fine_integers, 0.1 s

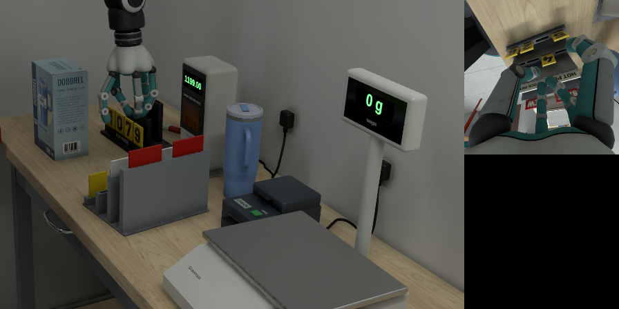R 537 4 213, 5 -11 -99, 41 -90 13, 17, tips 0 -16 147, 67 -22 147, 9 13 147, -10 14 146, -67 -22 147. Camera -186 -1474 791, 52 77 -38, 84 -53 6
53659,409,21328,29503,6403,422,1672,0,-1639,14681,6687,-2189,14703,924,1270,14687,-994,1377,14608,-6686,-2186,14703

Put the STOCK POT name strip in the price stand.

51161,-4249,21452,29762,3526,193,1657,0,-1641,14678,6700,-2134,14708,911,1264,14688,-994,1364,14610,-6700,-2134,14708
